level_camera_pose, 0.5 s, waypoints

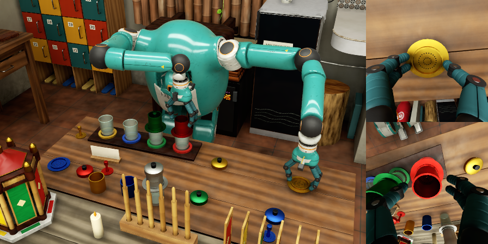R -22 811 1281, 0 100 -1, 83 0 -56, 74, tips 0 -46 146, 12 45 147, -12 45 147. L 404 938 1051, 0 100 0, -86 0 50, 64, tips 0 40 146, 12 -41 147, -12 -40 147. Base. Camera 1723, -1 54 84, 100 2 0
R494703570500600499583500444074t500500500i500500500m500500500 L601735513500600500414500550064t500500500i500500500m500500500 B500500500

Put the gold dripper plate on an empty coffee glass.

R487691569500600499581499441075 L589716519499600499412500548049t500486498i500511499m500511499
